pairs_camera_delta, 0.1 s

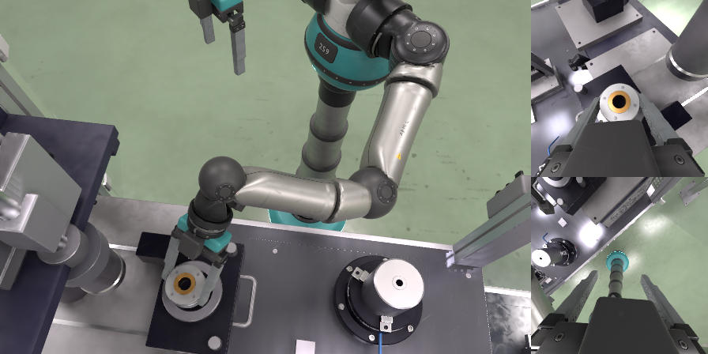R -72 -217 688, 0 46 89, -61 -71 36, 80. L -140 189 699, -33 81 48, -83 -49 25, 69. Camera 1150, 0 -45 -89

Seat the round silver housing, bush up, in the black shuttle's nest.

R: position x=+0 y=+0 z=+0 | L: position x=+2 y=+2 z=+4 rotation rx=-0.1 ry=+0.0 rz=+0.0 grip=-10
